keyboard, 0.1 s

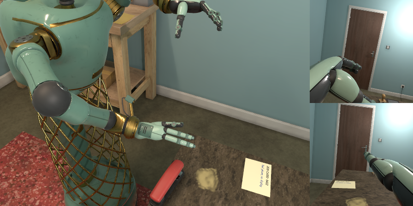R 57 552 511, 73 62 29, 62 -41 -67, 25, tips 47 87 63, 22 121 81, 3 128 86. L 103 260 587, 13 46 -88, -97 25 -1, 81, tips 13 10 103, 18 -89 104, 3 -89 105. Camera 680, 0 64 77, 100 0 0

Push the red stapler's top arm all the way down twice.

R> a1 r1 x1
